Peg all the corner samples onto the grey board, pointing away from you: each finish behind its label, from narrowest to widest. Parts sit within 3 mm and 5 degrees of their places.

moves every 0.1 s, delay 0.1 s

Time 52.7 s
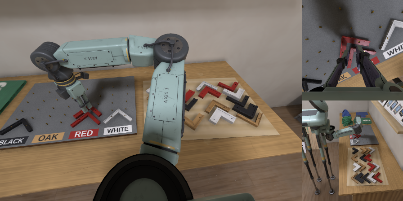C550 R428611337500600500592501461020e523549333 E492550

R567501504500470499500e562518480
R568500504500469499500
R567500503500470499500
R568501502499470499500
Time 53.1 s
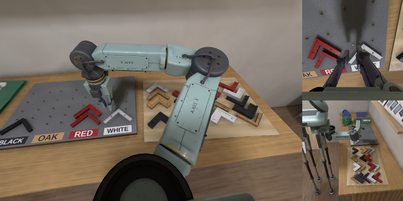C550 R456611339499600501600501504020e549556322 E492550

R568501502499469499500
R567500501500469499500
R569500500500469499500e545510448
R569500499500469499500e540505444
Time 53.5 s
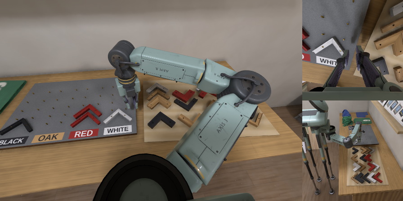C550 R484611339499600501589500546020e570564303 E492550

R568500498500469499500e535498440
R567500497500469500500e528500441
R568500497499469499500e523495441
R567500496499469499500e517500446
